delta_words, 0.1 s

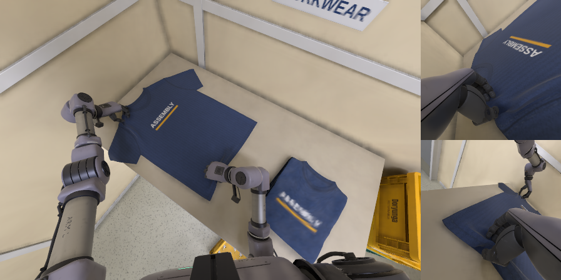R 17 684 76, -2 100 1, -95 -3 31, 23, tips 15 28 124, 22 66 126, 5 66 126, -13 66 122, -32 68 110. L -480 685 397, 1 100 2, -55 2 -84, 20, tips 15 -33 123, 22 -66 124, 5 -68 125, -12 -66 122, -32 -66 110. Base. Camera 700, 0 93 36, 100 0 0

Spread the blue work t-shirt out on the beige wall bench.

R right 1 down 4 near 1 tipaway 0 close 4t500504499i500496499m500498500r500496500l501496500 L right 1 down 3 near 1 tipaway 0 close 20t504466484i499518494m500510497r500502500l500502500 B500500500
